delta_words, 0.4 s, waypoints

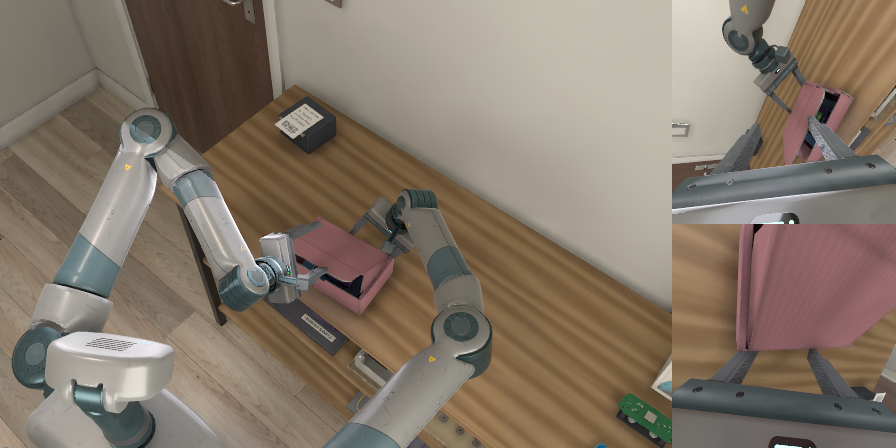R 70 1314 887, -34 91 25, -74 -42 52, 90. L -50 1147 765, 48 55 68, 14 72 -68, 87. Base. Camera 1362, -1 81 59, 100 1 0

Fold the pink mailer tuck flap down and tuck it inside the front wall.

R left 2 down 1 near 1 tipaway 0 close 1 L left 2 down 44 near 5 tipnear 1 open 1 B500501500
